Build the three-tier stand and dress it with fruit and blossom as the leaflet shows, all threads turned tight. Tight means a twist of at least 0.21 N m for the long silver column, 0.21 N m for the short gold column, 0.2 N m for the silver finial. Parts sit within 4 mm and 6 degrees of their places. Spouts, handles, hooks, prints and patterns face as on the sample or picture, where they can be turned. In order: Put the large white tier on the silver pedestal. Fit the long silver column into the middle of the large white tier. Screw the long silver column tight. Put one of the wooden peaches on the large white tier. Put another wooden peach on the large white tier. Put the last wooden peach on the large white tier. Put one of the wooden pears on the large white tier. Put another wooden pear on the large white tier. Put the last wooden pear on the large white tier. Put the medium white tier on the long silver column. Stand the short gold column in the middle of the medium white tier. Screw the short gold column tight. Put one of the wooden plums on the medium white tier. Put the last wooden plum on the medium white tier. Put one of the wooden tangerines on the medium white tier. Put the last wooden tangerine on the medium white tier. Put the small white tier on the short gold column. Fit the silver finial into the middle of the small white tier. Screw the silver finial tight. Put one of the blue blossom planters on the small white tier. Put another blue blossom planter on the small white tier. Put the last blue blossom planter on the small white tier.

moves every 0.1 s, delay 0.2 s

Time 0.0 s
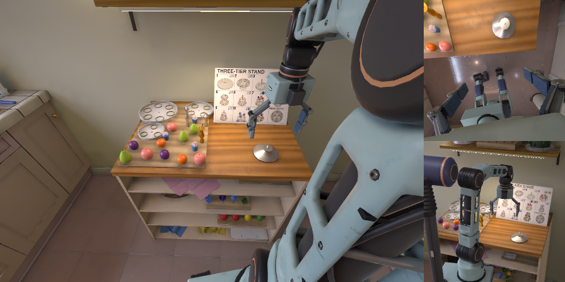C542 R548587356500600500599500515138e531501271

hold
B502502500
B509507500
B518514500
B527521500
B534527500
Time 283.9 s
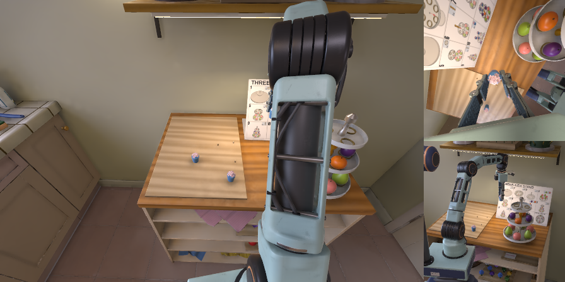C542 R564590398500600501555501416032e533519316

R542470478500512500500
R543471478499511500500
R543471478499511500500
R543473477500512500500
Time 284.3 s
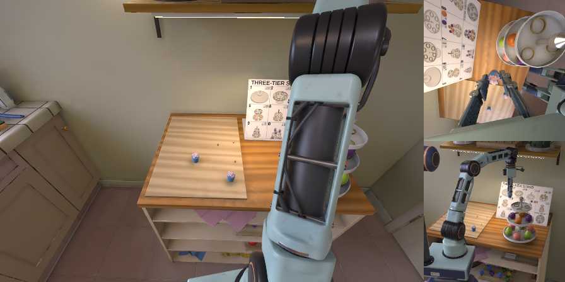C542 R582576388500600501539501408032e539517312

R544476475500511499500
R544483473500509499500
R543492471499507500500
R536507472499504500500
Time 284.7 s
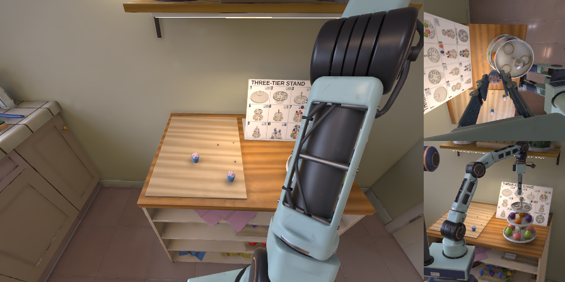C542 R599566379500600500525500403032e547517311

R526519476500502500500
R513520485
R505515493500500499500
R501509499
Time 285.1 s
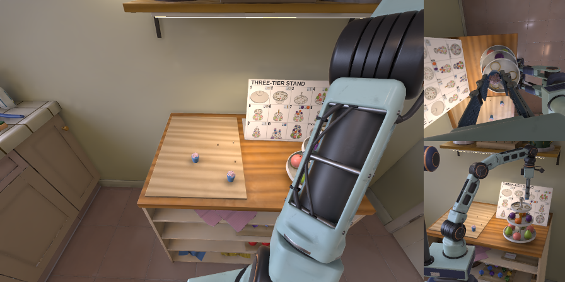C542 R615569367499600500517500402032e553517308

hold
hold
hold
R500503501
R500507501e496501503
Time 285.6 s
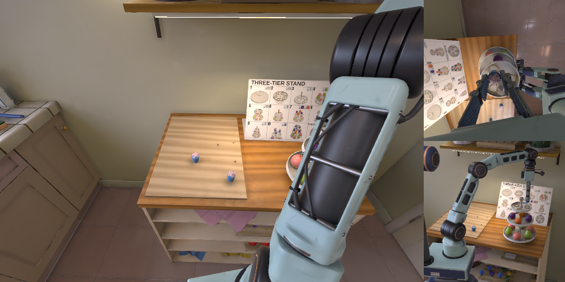C542 R616572366500600500518500402032e552516307

R500513502
R500518502500500499500
R500519501
R500516501
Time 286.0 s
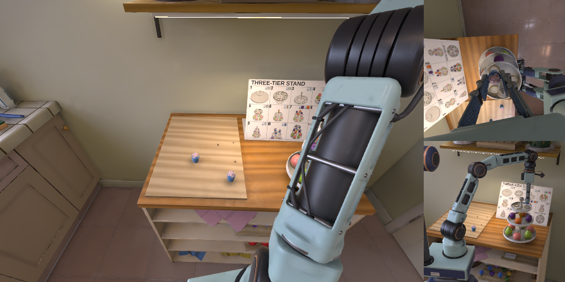C542 R616576367500600500518500402032e551516308

R500510500
R500505500
hold
hold
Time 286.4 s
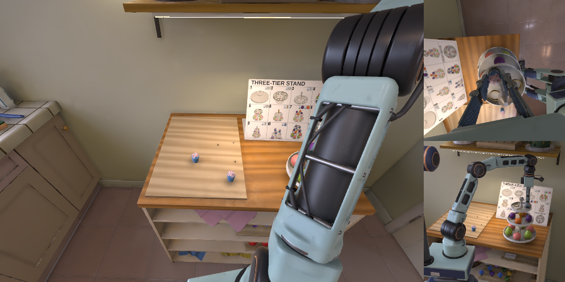C542 R616583367501600500517500402032e550516308

R500501500
hold
R500500500
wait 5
R500500500500500500512
hold
hold
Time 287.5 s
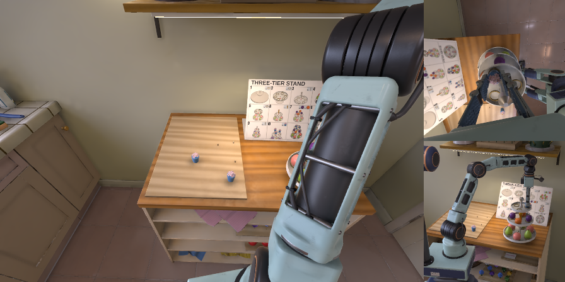C542 R616583367501600500517500402032e550516308

hold
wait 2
R500496500
R500491500
R500485500
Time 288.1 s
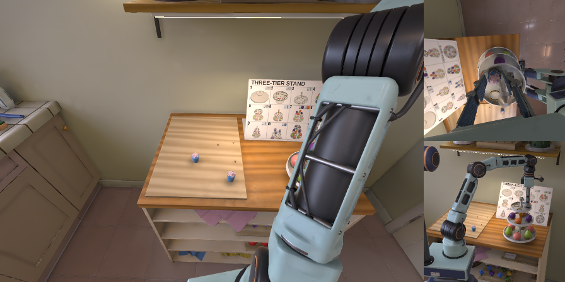C542 R616583367501600500517500402045e550516308

R499479500
R496472500
R491466501
R478468503500498500500
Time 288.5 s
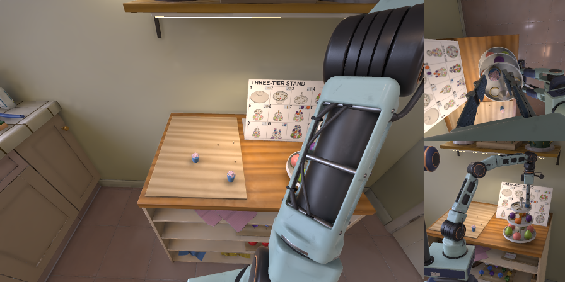C542 R615576367501600500518500402045e550516308

R464476505500497500500
R453490506500495500500
R449503507500493501500
R448513507500491501500
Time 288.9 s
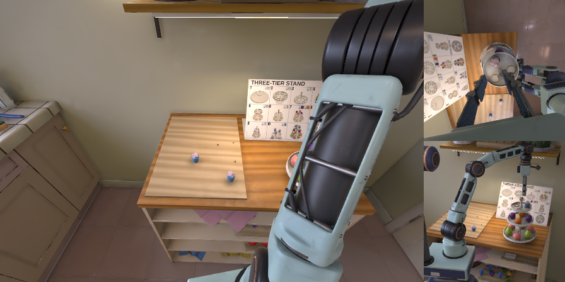C542 R609565368501600500519500402045e547514306

R449518508500490500500
R450521507500489500500
R451523507500488501500
R451524507500488501500
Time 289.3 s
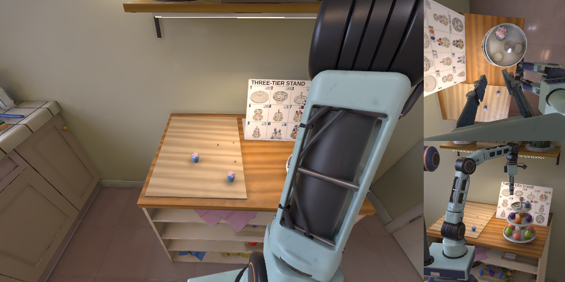C542 R587567371501600501530500405045e537508297

R450524508500489500504
R452524507500489500500
R451525507500489501500
R452526507500489501500
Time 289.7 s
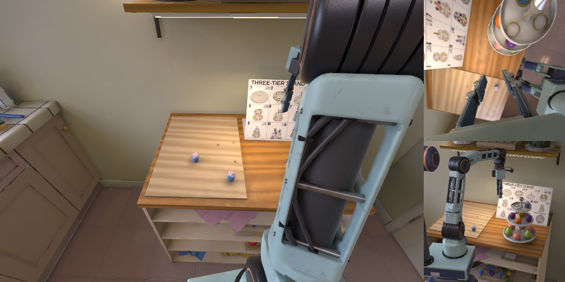C542 R563578374501600501548500412047e531506292

R452526508500488500500
R452526508500488500500
R453526507500489501500
R453527507500489501500
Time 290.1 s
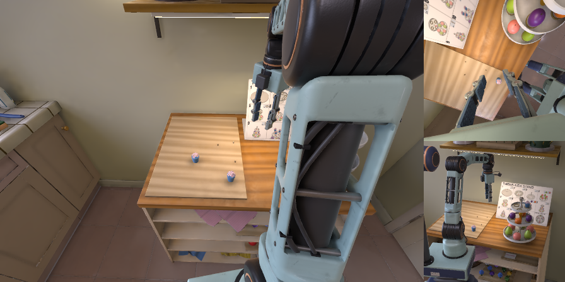C542 R544588377501600501560500420049e527506292

R454527507500489501500
R453529507500488501500
R455529507501489500500
R454530507501489500500
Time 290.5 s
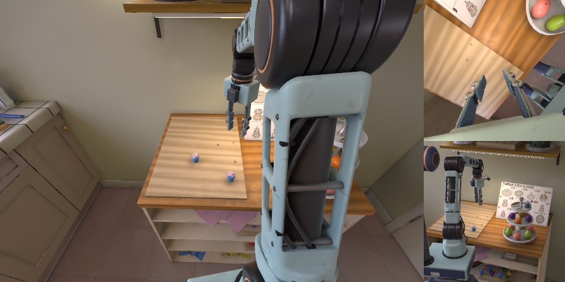C542 R521601381501600500575500434049e522508296

R454530507500491501500
R455531507500493501500
R458531507501495501500
R463531506501496501500
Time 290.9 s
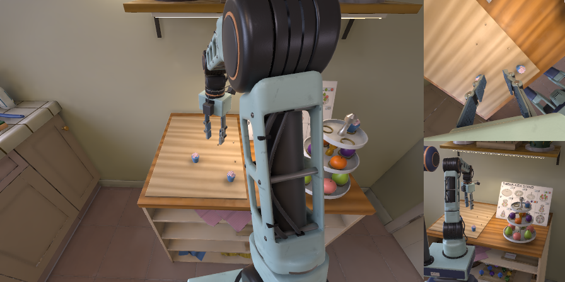C542 R501614384500600500584500446049e515512303

R470530505
R482523503
R492516501
hold
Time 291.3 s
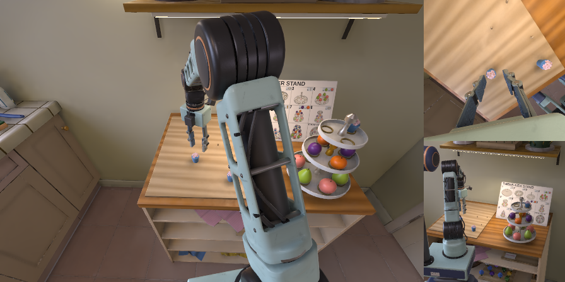C542 R485628386500600500587500451049e507518311

R499502500500500500500
hold
hold
R500503499
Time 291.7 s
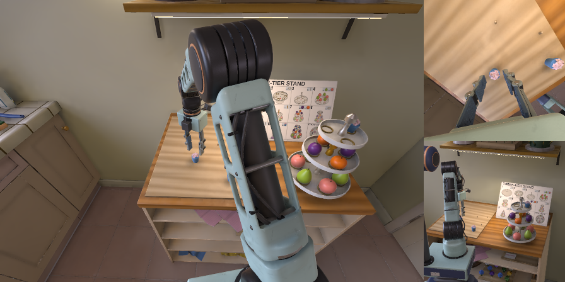C542 R483632387500600501587500451049e506520313

R500507498
R499513497
R498518498500500501500
R499519499
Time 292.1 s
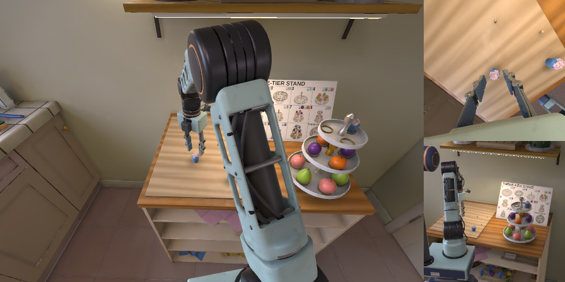C542 R483633386500600501587500451049e506520313

R500516500
R500510500
R500505500
hold
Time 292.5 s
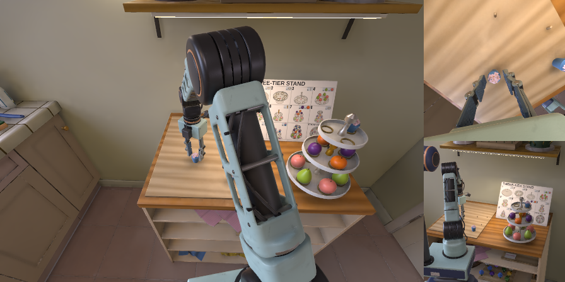C542 R482641386499600500587501451049e505523315

hold
R500500500500500500480
hold
hold
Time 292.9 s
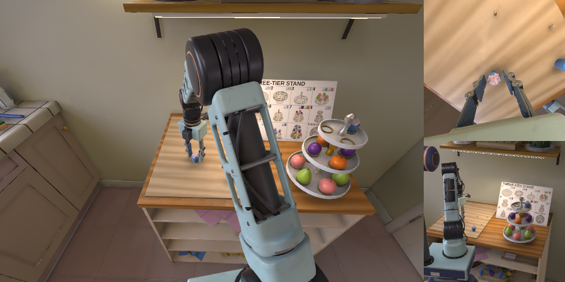C542 R482642386499600501587501451049e504523316

hold
hold
hold
R500500500500500500495
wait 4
R500496500
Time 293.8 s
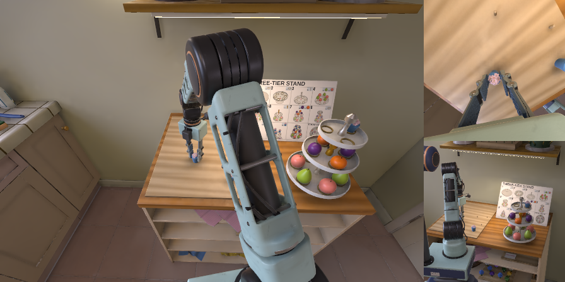C542 R482642386499600501587501451032e504523316

R500491500
R500485500
R501481500
R508477499
R517475497
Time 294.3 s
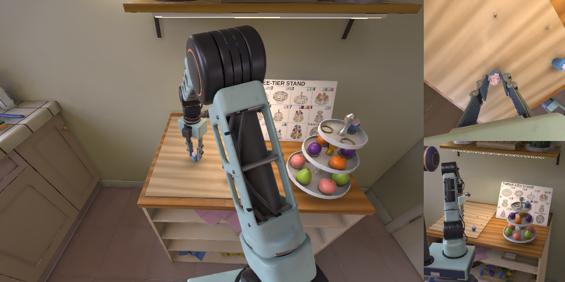C542 R482638386499600501587501451032e505522314

R529473495499502500500
R539472494499504500500
R546471493500507500500
R548472492500510500500
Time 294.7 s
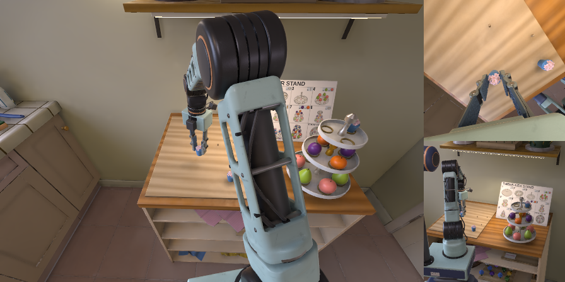C542 R489628385499600501587501450032e510517309

R548472492499513499500
R547472493499514499500
R548472493499515500500
R548473492500515500500
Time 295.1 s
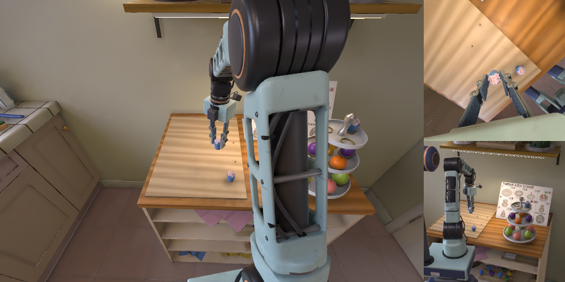C542 R509616381499600501579501438032e518510301

R547474492500515499500
R547474492499515499500
R548473493499515500500
R548473493500515500500
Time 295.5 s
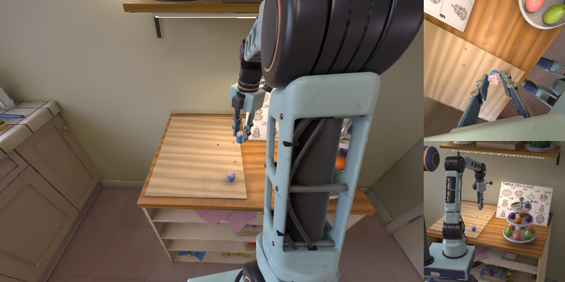C542 R530604378499600501563501422032e524507294

R548473493500515499500
R548474492500514499500
R549475493500514500500
R549475492500515500500
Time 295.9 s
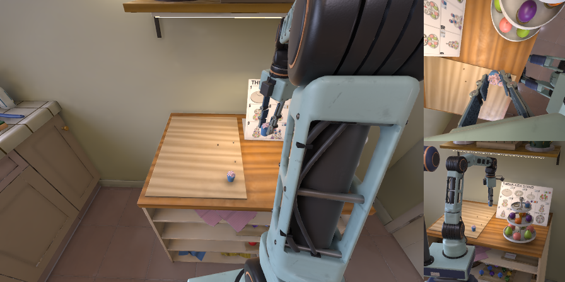C542 R551592375499600501544501410032e529506291

R548476493499514499500
R548476493499513499500
R549476493500510500500
R547477492500506500500
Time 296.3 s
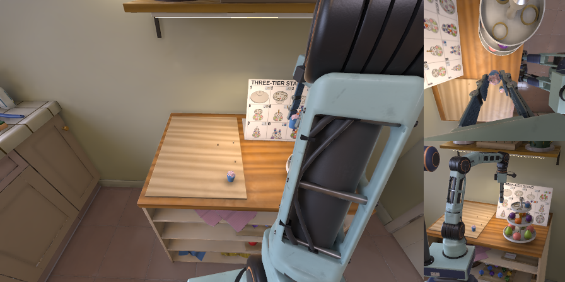C542 R572581371499600501523501403032e533506293

R540483494500503499500
R531491495500502499500
R519501497
R508507499
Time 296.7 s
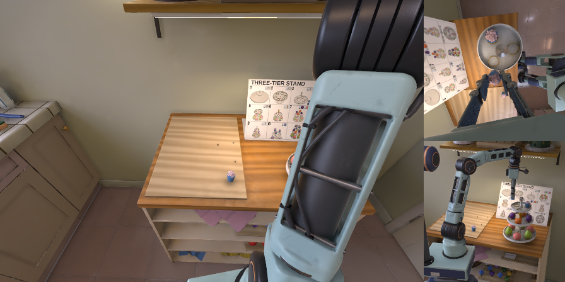C542 R592571368499600501513501401032e539509298

R502507500
hold
hold
hold
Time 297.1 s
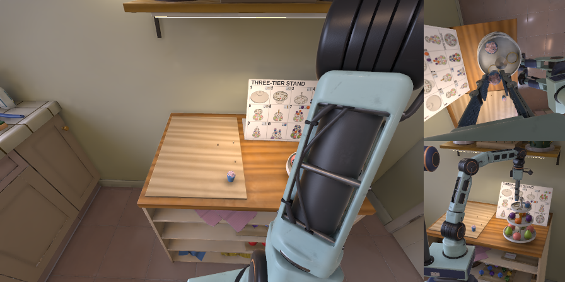C542 R597573367499600501512501401032e541510300

R500503501
R500507501
R500513502
R500518502
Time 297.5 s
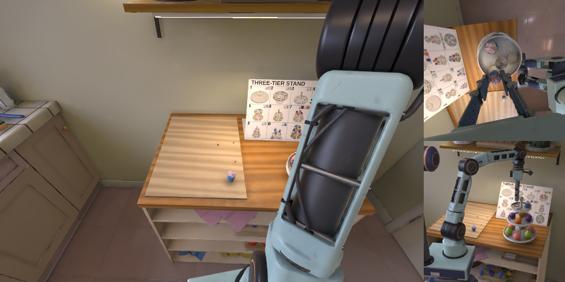C542 R597573367500600501512501401032e541510300

R500518501
R500516500
R500510500
R500505500
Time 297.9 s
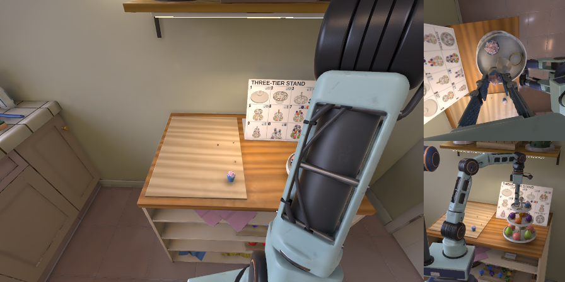C542 R597581368499600501512501401032e541510300

hold
R500501500
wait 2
R500501500500500500512
hold
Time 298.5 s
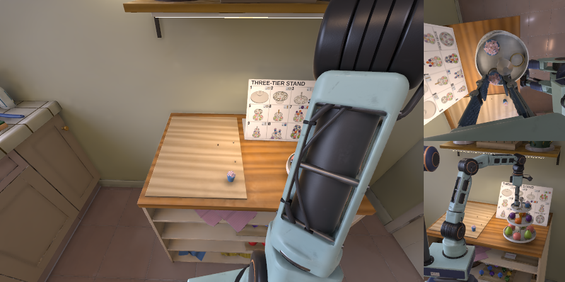C542 R597583368500600501512501401032e541510301

hold
hold
hold
hold
